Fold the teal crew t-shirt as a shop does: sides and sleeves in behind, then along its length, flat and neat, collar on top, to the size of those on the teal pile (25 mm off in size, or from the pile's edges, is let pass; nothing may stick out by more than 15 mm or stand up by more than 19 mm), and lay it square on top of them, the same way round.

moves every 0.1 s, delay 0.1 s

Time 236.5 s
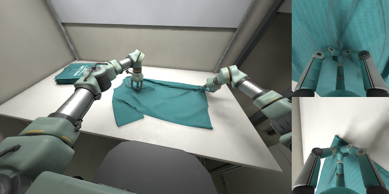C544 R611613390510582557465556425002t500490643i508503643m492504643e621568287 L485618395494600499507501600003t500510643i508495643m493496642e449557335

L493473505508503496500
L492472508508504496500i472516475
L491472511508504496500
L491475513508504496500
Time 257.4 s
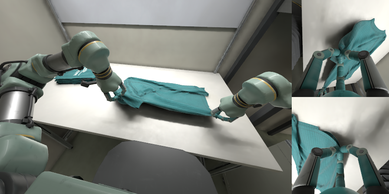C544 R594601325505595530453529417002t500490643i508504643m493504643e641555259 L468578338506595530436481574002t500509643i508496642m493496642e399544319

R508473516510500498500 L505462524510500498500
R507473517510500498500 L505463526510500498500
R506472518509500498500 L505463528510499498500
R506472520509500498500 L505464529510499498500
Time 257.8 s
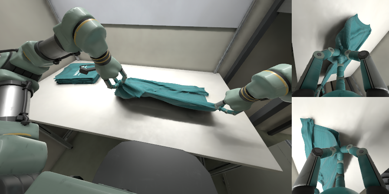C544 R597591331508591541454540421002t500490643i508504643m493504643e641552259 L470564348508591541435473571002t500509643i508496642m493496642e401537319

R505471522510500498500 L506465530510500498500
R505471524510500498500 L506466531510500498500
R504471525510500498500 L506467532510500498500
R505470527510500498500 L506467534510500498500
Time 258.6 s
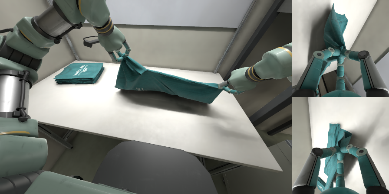C544 R600573349511580559456557431002t500490643i508504643m493504643e638547265 L474543370512580558434462565002t500509643i508496642m493496642e408528321

R505471534510500498500 L507470539511500498500e516489505
R505470535510500498500 L507470538510500498500
R505472534509500498500i472484475 L506472537509500498500
R505474532508500498500 L506474534509500498500
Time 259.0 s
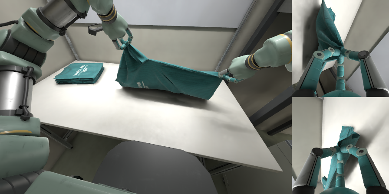C544 R602563362512573568457565438002t500490643i508504643m493504643e635546270 L477533385513572568433456560002t500509643i508496642m493496642e413525322

R504477529508500498500 L505478530508499499500
R504480525507500498500 L505480526507499499500
R503484520506500499500 L503484521506500499500e512494503
R503487516504500499500 L503487516e509493501
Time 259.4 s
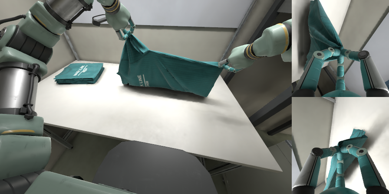C544 R604557371514567573458570442002t500490643i508504643m493504643e632544275 L479527394513567573432453556002t500509643i507496642m493496642e418523324

R502490511 L501490511504500499500
R501493507502500500500 L501493506
R500495503502500500500 L500496503
hold
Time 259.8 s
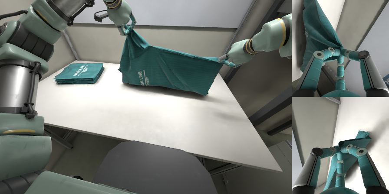C544 R604554375514565574459572444002t500490643i508504643m493504643e631544277 L480524398514565575432451555002t500509643i507496642m493496642e419521323

hold
hold
R499499499
hold
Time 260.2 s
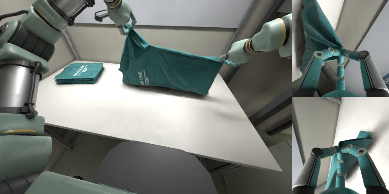C544 R604554375514565575459573445002t500490643i508504643m493504643e631544277 L480524399514564575432451555002t500509643i507496642m493496642e419521324

hold
R498499499 L498498498
hold
hold
hold
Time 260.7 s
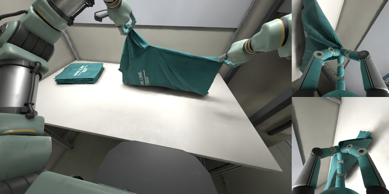C544 R604554375514565575459573445002t500490643i508504643m493504643e631544277 L479524398514564575432451555002t500509643i507496642m493496642e419521323

hold
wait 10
R500497499 L500497499
R500493499e499494502 L500494499e503497502
R500488499e499489502 L499489499e502491502
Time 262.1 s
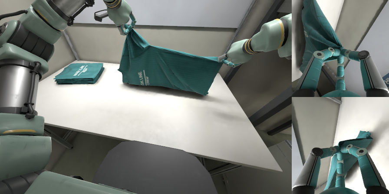C544 R604554375514565575459573445002t500490643i508504643m493504643e631544277 L479524398514564575432451555002t500509643i507496642m493496642e419521323

R499482498e499482502 L499482498e502485501
R499477498e498479502 L498477498e502480501
R499472498e498476503 L499472498e504476501
R500468499e497473504 L499468499e504473501
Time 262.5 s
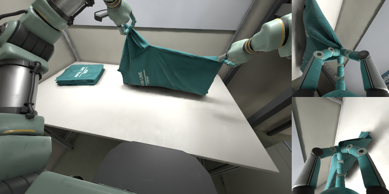C544 R604553375514565575459573445002t500490643i508504643m493504643e631543276 L479523398514564575432451555002t500509643i507496642m493496642e419521323

R500468499e497472503 L500467499e504472501
R500470499e498473503 L499470498e503473501
R499472498e498474503 L499472498e503475501
R499475498e498477503 L499475498e502478502
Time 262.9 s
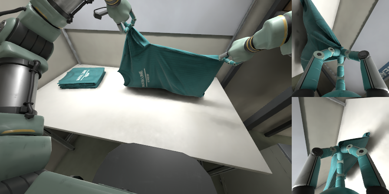C544 R604552375514565575459573445002t500490643i508504643m493504643e630542277 L479522398514564575432451555002t500509643i507496642m493496642e419520323

R499475498e498477503 L499474499e502477502
R499473499e498475503 L499473499e502476502
R500471499e498473503 L499471499e503474502
R499471499e498473503 L499472498e502474502
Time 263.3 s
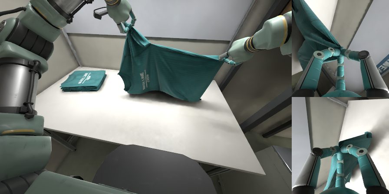C544 R604552375514565575459573445002t500490643i508504643m493504643e631542276 L479522398514564575432451555002t500509643i507496642m493496642e419519323

R499471498e498473503 L499471498e502474502
R499470498e498473503 L499470498e502473502
R499469498e498472503 L499469499e503472502
R500469499e498471503 L499469498e503472501
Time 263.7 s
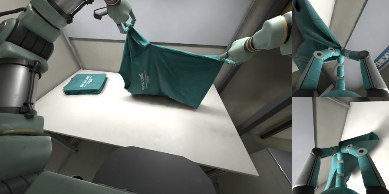C544 R604553375514565575459573445002t500490643i508504643m493504643e631543276 L479522398514564575432451555002t500509643i507496642m493496642e419520323

R500471499e498473503 L500471498e503474501
R500473499e498475503 L499473498e503476502
R499474498e498476503 L499474499e503476502
R499473498e498476503 L499473499e503476502
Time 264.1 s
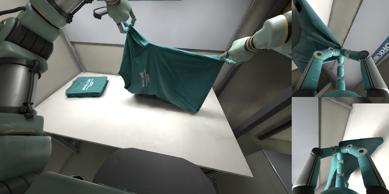C544 R604552375514565575459573445002t500490643i508504643m493504643e631541276 L479522398514564575432451555002t500509643i507496642m493496642e419519323

R499473498e498476503 L499473499e502476502
R499471499e498474503 L499471498e503474502
R499471499e498473503 L499471498e503474502
R499472499e498473503 L499472498e502475502
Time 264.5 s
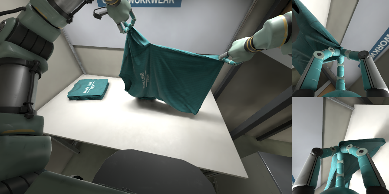C544 R604552375514565575459573445002t500490643i508504643m493504643e630543276 L479522398514564575432451555002t500509643i507496642m493496642e419520323

R500473498e498475503 L499473498e502475502
R500475498e499476503 L499476498e501477502
R500480498e499480502 L499480498e501480502
R499486499e499486503 L499486498e501487503
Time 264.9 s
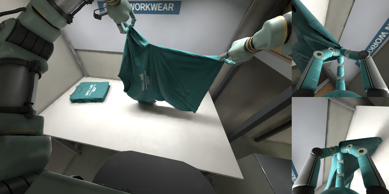C544 R604553375514565575459573445002t500490643i508504643m493504643e631542276 L479523398514564575432451555002t500509643i507496642m493496642e419520323

R499492499 Le501494502
hold
L499498499
hold
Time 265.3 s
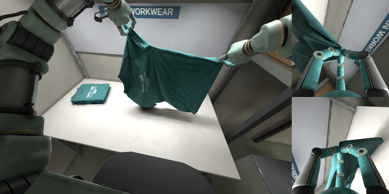C544 R604555375514565575459573445002t500490643i508504643m493504643e631544276 L479525398514564575432451555002t500509643i507496642m493496642e418522323

hold
hold
hold
hold
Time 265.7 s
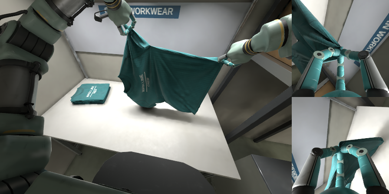C544 R604554375514565575459573445002t500490643i508504643m493504643e631544276 L479524398514564575432451555002t500509643i507496642m493496642e418521323

hold
hold
hold
hold
hold
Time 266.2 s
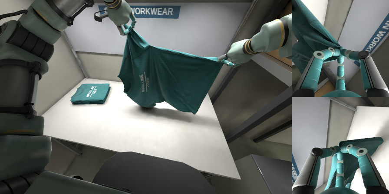C544 R604554375514565575459573445002t500490643i508504643m493504643e631544276 L479524398514564575432451555002t500509643i507496642m493496642e418521323

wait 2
R499497499 L499497499
R500495500501500500500 L500495501501500499500
R500492503502500499500 L500492503502500499500
R501489505503500499500 L500489505503500499500
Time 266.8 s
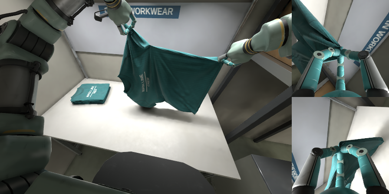C544 R604553376514564576459573446002t500490643i508504643m493504643e631544276 L480523399515564576432451554002t500509643i507496642m493496642e419521323

R501485508504500499500 L501486508504500499500
R502483511505500499500 L502483511506500499500
R502480514507500499500 L502480514507500499500
R503478517508501499500 L502478517508500499500
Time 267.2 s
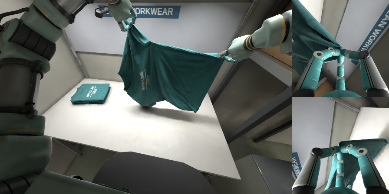C544 R605549380515560579460576449002t500490643i508504643m493504643e629543278 L480519403515559579431449552002t500509643i507496642m493496642e421520324

R503476519509500498500 L503476519509500498500
R504475521509500498500 L504476521509500498500e515494502
R504476523510500498500 L504476523510500498500e516494502
R504477524510500498500 L504477524510500498500
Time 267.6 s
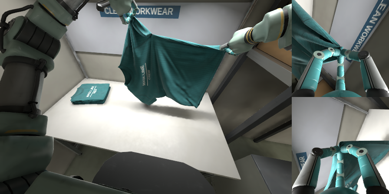C544 R607540388516550585461582458002t500490643i508504643m493504643e626542281 L482510411516550585430445546002t500509643i507496642m493496642e425518324

R504479524511500498500 L504479524511500498500
R504480524511500498500 L504481525510500498500
R505482525511500498500 L504483525510500498500e519500505
R505483526510500498500 L504484526510500498500e520500505
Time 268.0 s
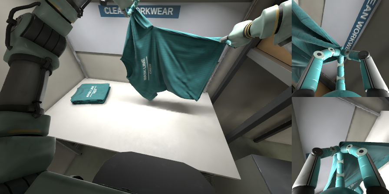C544 R608534396517541590463587467002t500490643i508504643m493504643e623543285 L483504419517542589430442541002t500509643i507496642m493496642e430518325

R505486526510501498500 L504485525511500498500
R504487526510501498500 L504487526511499498500
R504489526511500498500 L504489526511500498500
R504490527510500498500 L504491527510500498500
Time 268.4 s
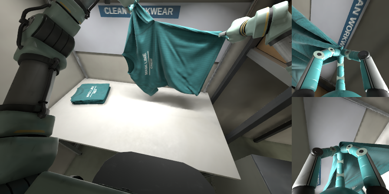C544 R610530407518529594465591478002t500490643i508504642m493504643e618545290 L485500430518529594428439533002t500509643i507496642m493496642e436519327

R505492525510500498500 L504493526510500498500
R504494524509500498500 L504494524509500498500
R504495521508500498500 L504495520509500498500
R503496518507500499500 L503496517507500499500
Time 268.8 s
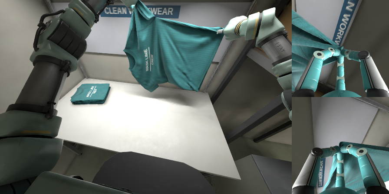C544 R612528415518520596466593487002t500490643i508504642m493504643e613547295 L487498439519520596427437527001t500509643i507496642m493496642e443521328

R502497514506500499500 L502498513506499499500
R501498510505500499500 L501498510505499499500
R500498506504500499500 L501499505
R500498503 L500499502503500499500
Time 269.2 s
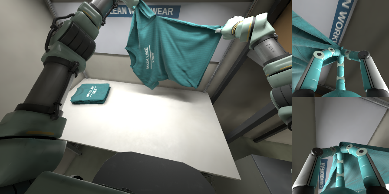C544 R613528419518515597467594491002t500490643i508504642m493504643e610548297 L488498443518515597426437524001t500509643i507496642m493496642e449522329

L499499499
R499498499
hold
hold
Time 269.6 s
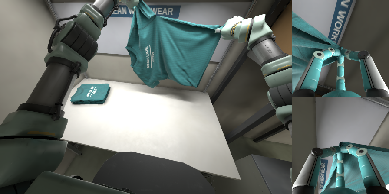C544 R613528420518514597467594492002t500490643i508504642m493504643e609548298 L488498444518514597426437523001t500509643i507496642m493496642e450522329

hold
hold
R499498497 L499499495
R499497496 L499499494
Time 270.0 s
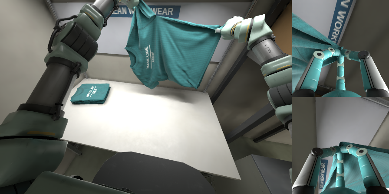C544 R613528420518514597467594492002t500490643i508504642m493504643e609548298 L488498444518514597426437523001t500509643i507496642m493496642e450522329

hold
hold
R498498497
hold
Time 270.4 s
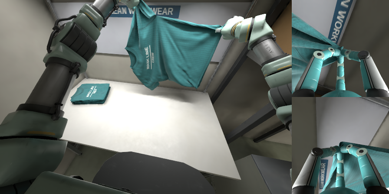C544 R613528420518514597467594492002t500490643i508504642m493504643e609548298 L488498443518514597426436523001t500509643i507496642m493496642e449523329

hold
hold
hold
hold
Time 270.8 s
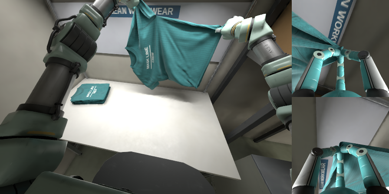C544 R613528420518514597467594492002t500490643i508504642m493504643e609548298 L488498443518514597426437523001t500509643i507496642m493496642e449523329

hold
L498499496
hold
hold
hold
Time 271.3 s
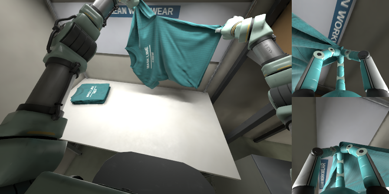C544 R613528420518514597467594492002t500490643i508504642m493504643e609548298 L488498443518514597426437523001t500509643i507496642m493496642e449523329

hold
hold
hold
L499499496
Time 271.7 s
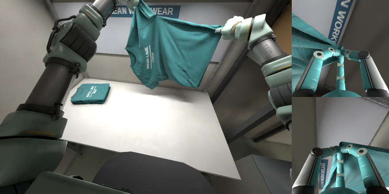C544 R613528420518514597467594492002t500490643i508504642m493504643e609548298 L488498443518514597426437523001t500509643i507496642m493496642e449523329

hold
hold
hold
hold
hold
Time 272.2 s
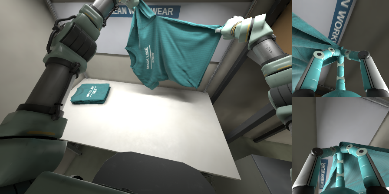C544 R613528420518514597467594492002t500490643i508504642m493504643e609548298 L488498443518514597426437523001t500509643i507496642m493496642e448523329

hold
hold
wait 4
R498500498 L498501496500500500500
R497503499 L498504497
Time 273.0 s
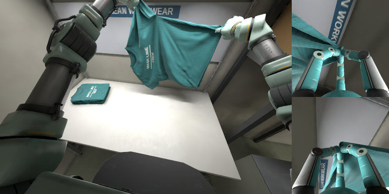C544 R613528420518514597467594492002t500490643i508504642m493504643e609548298 L488498443518514597426437523001t500509643i507496642m493496642e448523329

R495508500 L498509498499500500500
R493512501499500500500 L499514499e501504502
R491517502 L499519499498500500500
R490519502498500501500 L499522499
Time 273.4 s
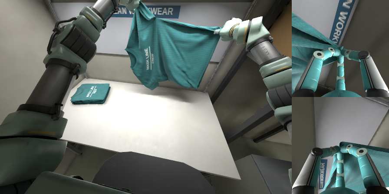C544 R611531420518515597467594492002t500490643i508504642m493504643e609550298 L488501444518515597426437524001t500509643i507496642m493496642e447524330

R490519502 L499521498498500501500
R491517502 L499520498
R493513501499501500500 L499514498
R495508500 L499510498499500500500
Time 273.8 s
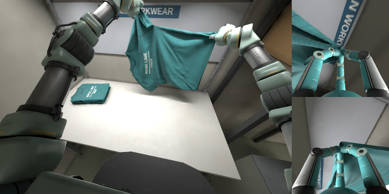C544 R608538422518517597466594490002t500490643i508504642m493504643e608554299 L488509444518517597427436525001t500509643i507496642m493496642e444528331

hold
L499501497
R499499497
R499499497
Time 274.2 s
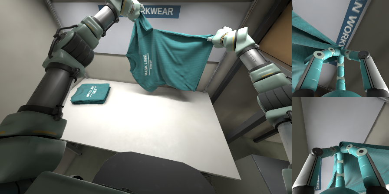C544 R608539422519517597467594490002t500490643i508504642m493504643e607554299 L488511444518518597427437525001t500509643i507496642m493496642e444528331

hold
hold
hold
hold
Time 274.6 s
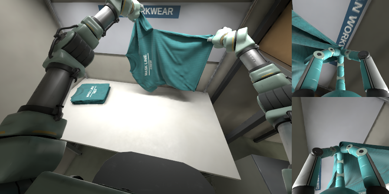C544 R608540422519517597467594490002t500490643i508504642m493504643e607555299 L488511444518518597427437525001t500509643i507496642m493496642e444528331

hold
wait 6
R500499495499499500500 L497499496499500500500
R500501492497499501500 L495501493498500501500
R500504487495499501500 L494504488496500501500
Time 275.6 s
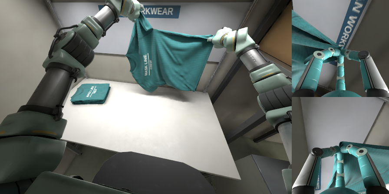C544 R608540421518518597466593489002t500490643i508504642m493504643e608554299 L487511444518519597427437526001t500509643i507496642m493496642e443528331

R497507483493499502500 L494508482493500502500
R496511477490500502500 L493512476490500502500
R493515472487500503500 L494516471487500502500
R493520466485500503500 L492520466485500502500
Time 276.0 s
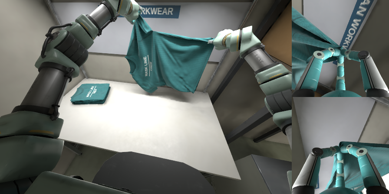C544 R607544415518528594464591479002t500490643i508504642m493504643e612554295 L486515438517528594428438532001t500509643i507496642m493496642e437527330

R492524462484500503500 L492525462484500503500
R492528460484500503500 L492528459484500503500
R492530459484500503500 L492530459484500503500
R492531459484499503500 L492531459484500503500
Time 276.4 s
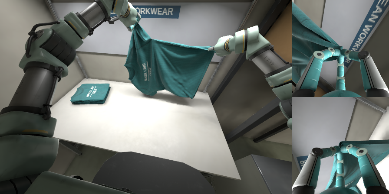C544 R605554403516545588461585464002t500490643i508504643m493504643e619553290 L483525426516545588430443542001t500509643i507496642m493496642e428526328

R492532460485499503500 L491532460485500503500
R492532460485500503500 L492533460485500503500
R492533461486500503500 L492533460486500503500
R493532460486500503500 L492532460486500503500
